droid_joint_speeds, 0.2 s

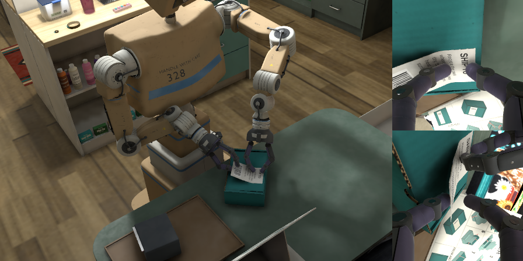R joints 5 7 -60 120 66 -43 -36, 424 -97 99, 90 14 -42, 37 29 88, 13, tips 0 -15 146, 0 15 146. L joints 91 2 -103 75 -49 -7 14, 480 -37 81, 27 -40 -88, 84 54 1, 16, tips 0 17 145, 0 -15 147. Torso joints 410. Base. Camera 1242 -856 1196, -62 46 -64, 66 75 -9

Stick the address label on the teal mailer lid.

[0.00, 0.00, 0.00, 0.00, 0.00, 0.00, 0.00, 0.89, 0.000, 0.000, 0.000, 0.000, 0.000, 0.000, 0.00, 0.01, 0.00, 0.02, 0.00, -0.01, 0.00, 0.95, 0.000, -0.018, -0.011, 0.000, 0.044, -0.015, -0.001, 0.000, 0.000, 0.00]
